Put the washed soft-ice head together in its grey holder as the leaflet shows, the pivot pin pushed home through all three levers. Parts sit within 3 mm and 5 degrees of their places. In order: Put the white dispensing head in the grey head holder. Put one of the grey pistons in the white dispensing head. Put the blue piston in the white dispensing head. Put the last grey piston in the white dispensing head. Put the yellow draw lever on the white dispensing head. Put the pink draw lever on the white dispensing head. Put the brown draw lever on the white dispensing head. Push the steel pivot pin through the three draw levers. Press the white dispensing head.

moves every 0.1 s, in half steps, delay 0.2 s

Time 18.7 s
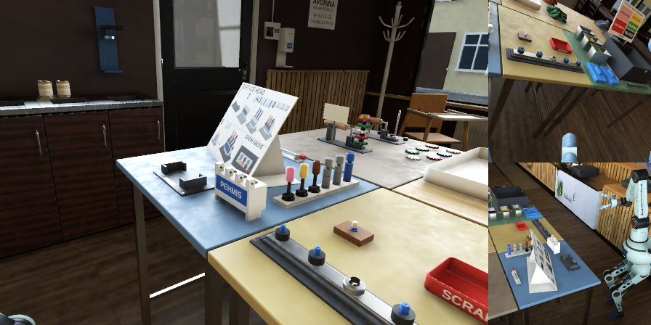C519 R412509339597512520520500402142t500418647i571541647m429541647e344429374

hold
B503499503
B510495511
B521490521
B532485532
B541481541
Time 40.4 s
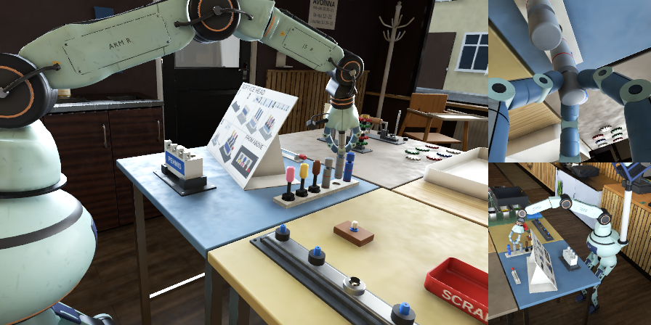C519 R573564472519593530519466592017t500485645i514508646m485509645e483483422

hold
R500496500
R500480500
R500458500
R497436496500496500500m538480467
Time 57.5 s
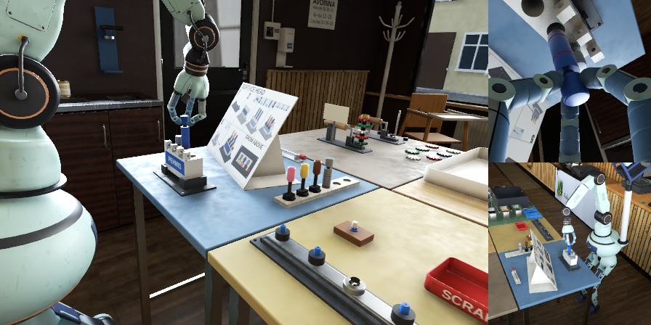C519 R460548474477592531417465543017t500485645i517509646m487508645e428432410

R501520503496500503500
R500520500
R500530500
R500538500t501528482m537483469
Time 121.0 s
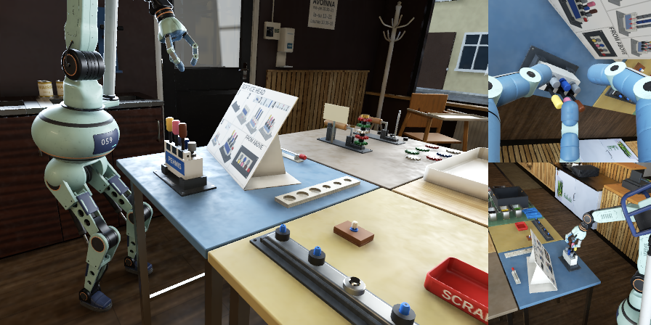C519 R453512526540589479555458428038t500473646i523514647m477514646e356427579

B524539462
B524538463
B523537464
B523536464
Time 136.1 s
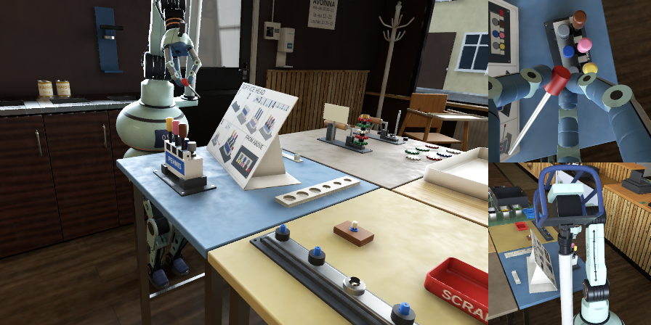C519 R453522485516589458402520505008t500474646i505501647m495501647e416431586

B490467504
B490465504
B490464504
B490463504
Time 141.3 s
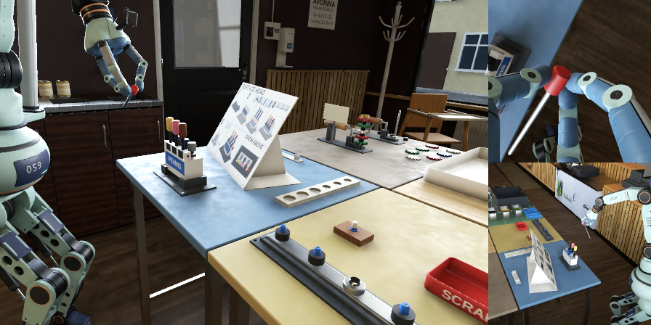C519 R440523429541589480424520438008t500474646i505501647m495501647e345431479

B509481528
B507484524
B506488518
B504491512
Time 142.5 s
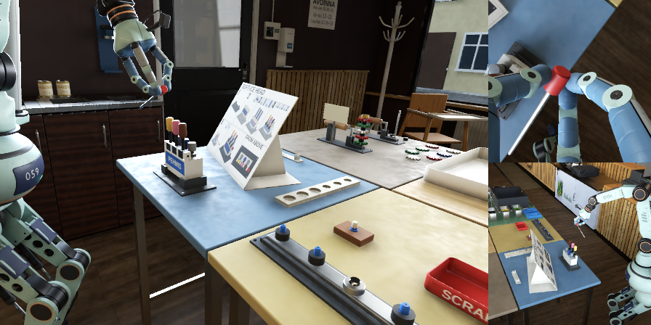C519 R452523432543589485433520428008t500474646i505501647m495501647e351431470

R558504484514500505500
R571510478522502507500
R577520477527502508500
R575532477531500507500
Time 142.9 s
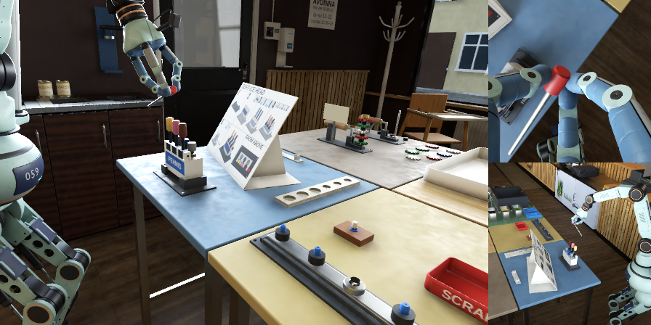C519 R462523429541591492432524430008t500474646i505501647m495501647e363437464

R569548479532500506500
R559558481531502507500
R548568484528502505500
R536574489524500504500
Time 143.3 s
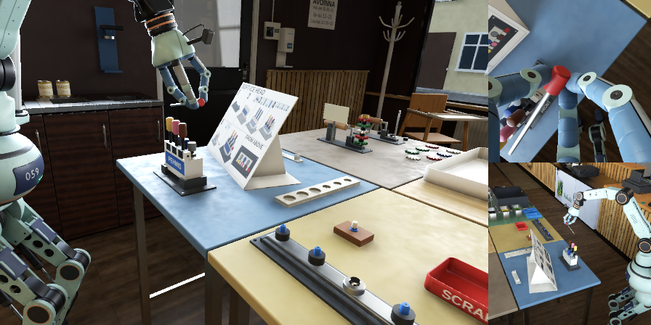C519 R476530426535593510430533437008t500474646i505501647m495501647e377448455

R527578491515500502500
R521580493
R516580496
R510578498
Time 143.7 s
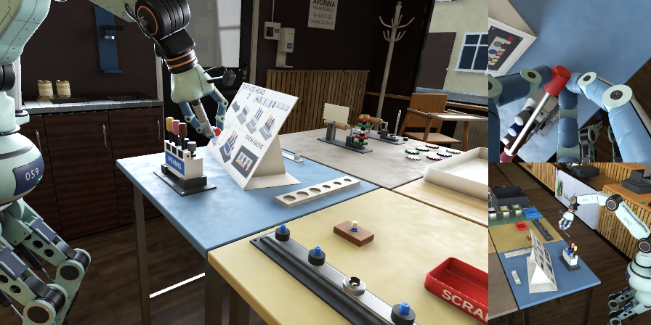C519 R484546423531592526428540444008t500474646i505501647m495501647e390465445

R505570497
R501556498
R500544500
R500532502
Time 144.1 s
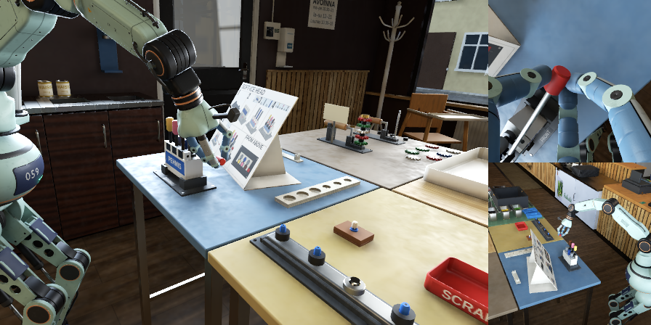C519 R487564422531591526428541444008t500474646i505501647m495501647e395474443

R500516500
R500504500
hold
hold
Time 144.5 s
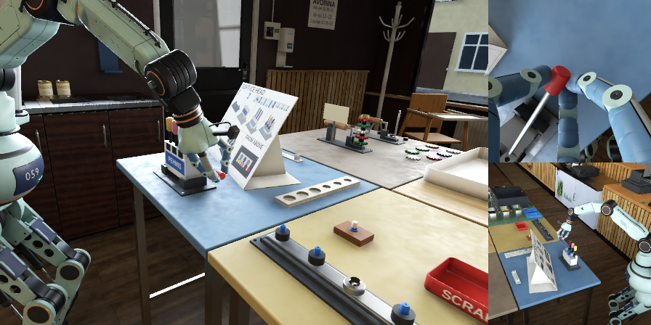C519 R487570422532591526428541444008t500474646i505501647m495501647e396476442

R497500503
R491502506502502501500
R488502509
R488502509
R490500511
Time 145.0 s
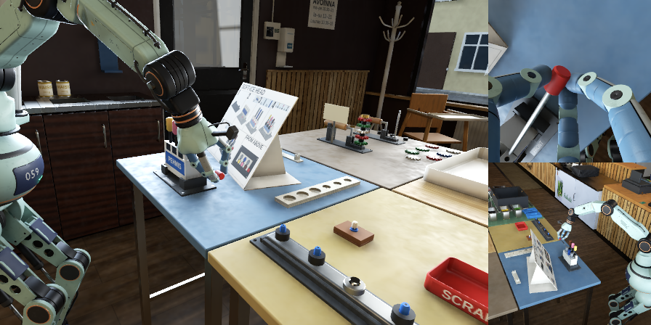C519 R486570423531591526428541444008t500474646i505501647m495501647e396476443

R492502510
R494500510
R494500510
R495498505
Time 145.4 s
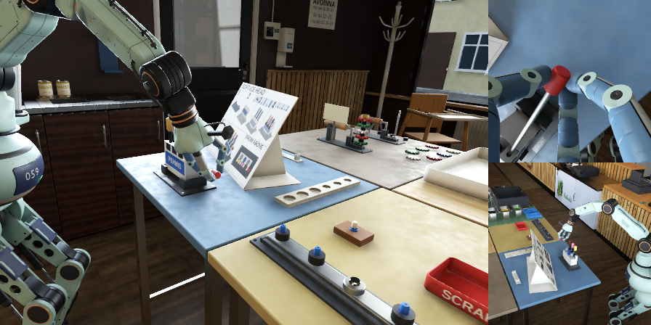C519 R483571426531591526427541445008t500474646i505501647m495501647e395473444

hold
hold
hold
R494500508
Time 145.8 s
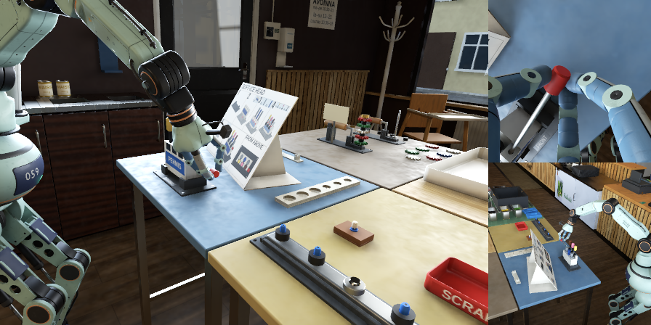C519 R483570427531591526427541445008t500474646i505501647m495501647e395472445

R487500516
R483500523
R478500528
R474500535
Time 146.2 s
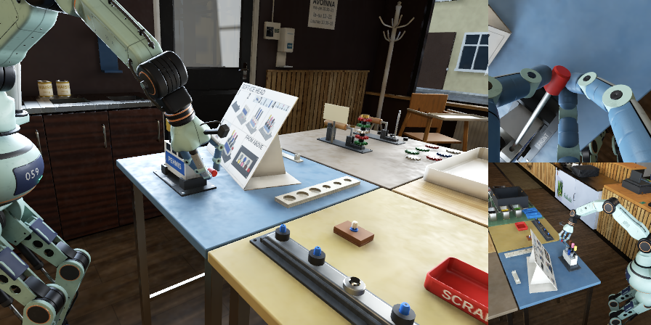C519 R481570429531591526427541445008t500474646i505501647m495501647e394470445

R472498538
R471500540500500502500
R469500541
R470500538
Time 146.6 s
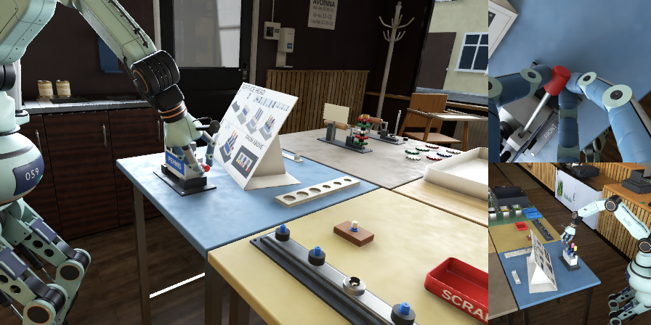C519 R475570437531591526427541445008t500474646i505501647m495501647e391464450

R471500540
R471500540
R472500536
R477502531
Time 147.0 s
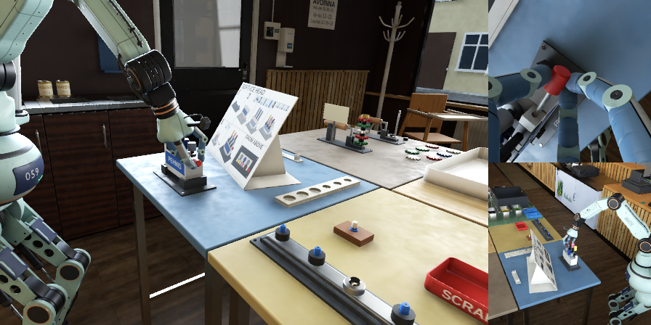C519 R468570446531591526427541445008t500474646i505501647m495501647e387457455

R483502523
R489502515
R492502510
R496502507
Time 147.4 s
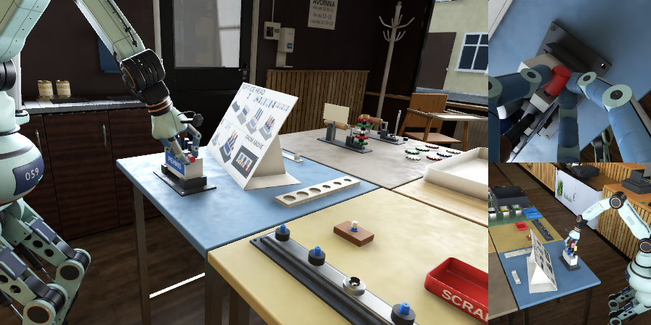C519 R464570451531591526427541445008t500474646i505501647m495501647e385454458

hold
hold
R500502500500500500500t500502498i485493490m514494490
Rt500486500i502503500m498503500
R500502502t500487499
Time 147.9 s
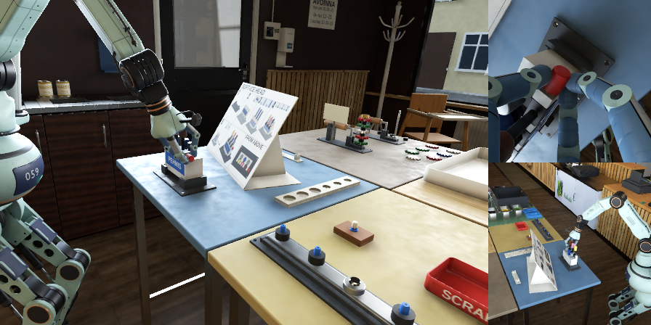C519 R463570452531591526427541445008t500473646i505501647m495501647e384453458

Rt500487499
Rt500493500i499502499m498504501
Rt500499501m496506502
Rt500503501m494508502
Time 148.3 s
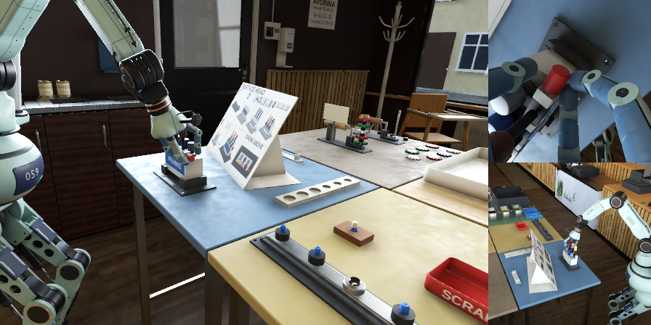C519 R463570452531591526427541445022t500458645i509503648m495502646e384453458

Rm493509503
Rm499501501
Rt500500501m502496499
Rm504495499
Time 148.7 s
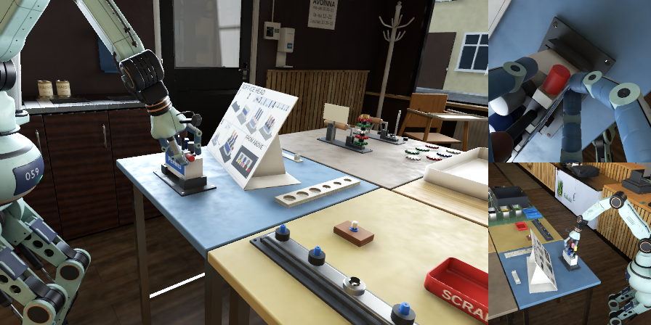C519 R463570453531591526427541445026t500460646i507504647m489510648e384453458

Rt500499500m503496499
R501500498t500510500i512507501m489505500
R505500486t500498500i529517500m470516499
R514498472t500490500i532519500m467519499
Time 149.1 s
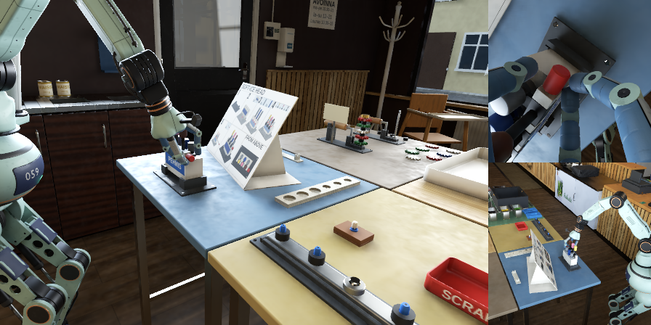C519 R463570452531591526427541445024t500462647i509505647m491506647e384454458

R527486458
R534470448m489507499
R530444453
R521422462
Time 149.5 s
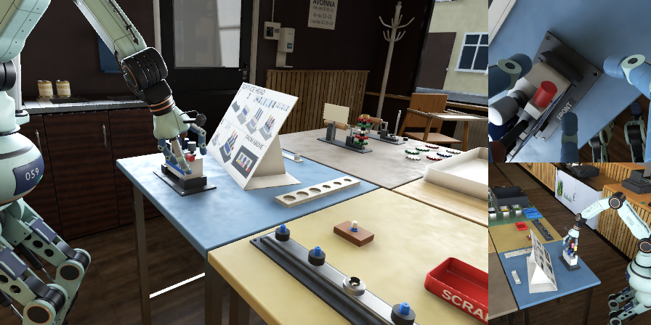C519 R468567444531591527427541445078t500452647i540523647m459524646e386456455

R512420474
R508430482
R505446486
R504462491
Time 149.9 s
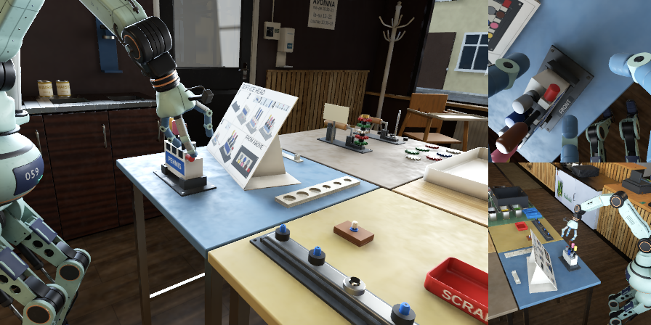C519 R472551437531591526427541445080t500452647i541524647m458524646e382453454

R503480495
hold
hold
R500500500
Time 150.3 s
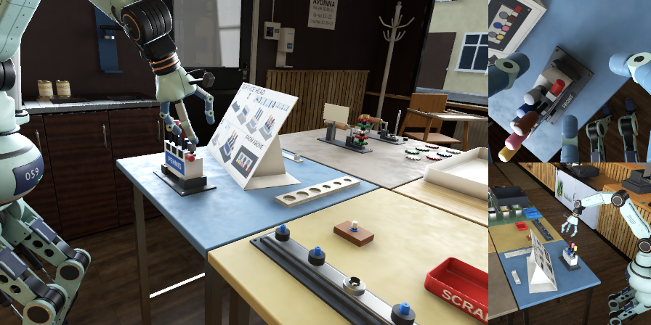C519 R472545436531591526427541445080t500452647i541524647m458524646e381452454

hold
hold
hold
hold
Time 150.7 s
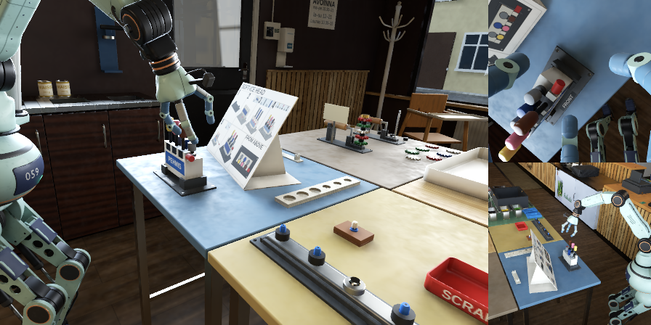C519 R472545436531591526427541445080t500452647i541524647m458524646e381452454

hold
hold
hold
hold
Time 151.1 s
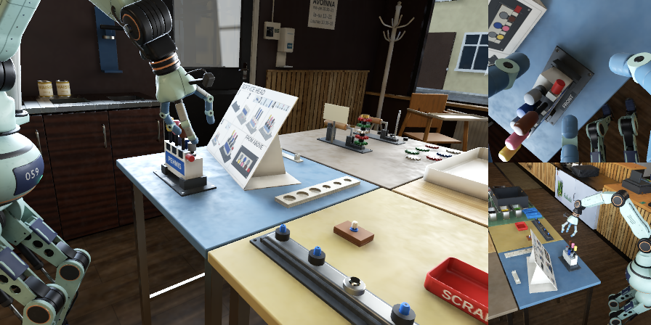C519 R472545436531591526427541445080t500452647i541524647m458524646e381452454

done
